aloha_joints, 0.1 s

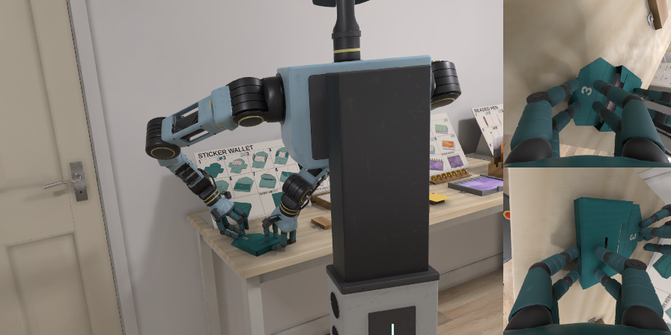R joints 66 -12 -124 89 -150 64 -81, 313 157 824, 43 26 -86, 74 45 51, 19, tips 19 -18 131, 19 18 131, -19 17 131, -19 -18 131. L joints 62 57 -101 78 -56 53 -124, 425 256 827, -12 -55 -82, -49 -69 53, 19, tips 19 16 131, 19 -19 132, -19 -15 131, -19 16 131. Torso joints 793. Base. Camera -906 363 1350, 97 -12 -22, -14 -99 -8
[1.081, 1.000, -1.765, 1.353, -0.976, 0.929, -2.159, 0.17, 0.019, 0.016, 0.131, 0.019, -0.019, 0.132, -0.019, -0.015, 0.131, -0.019, 0.016, 0.131, 1.152, -0.209, -2.162, 1.561, -2.620, 1.121, -1.416, 0.17, 0.019, -0.018, 0.131, 0.019, 0.018, 0.131, -0.019, 0.017, 0.131, -0.019, -0.018, 0.131, 0.793, 0.000, 0.000, 0.000]

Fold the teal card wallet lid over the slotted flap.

[1.106, 0.961, -1.791, 1.330, -1.000, 0.980, -2.081, 0.12, 0.019, 0.016, 0.131, 0.019, -0.013, 0.130, -0.019, -0.017, 0.132, -0.019, 0.016, 0.131, 1.152, -0.209, -2.162, 1.556, -2.619, 1.118, -1.418, 0.17, 0.018, -0.018, 0.131, 0.019, 0.018, 0.132, -0.019, 0.018, 0.131, -0.019, -0.017, 0.131, 0.793, 0.000, 0.000, 0.000]
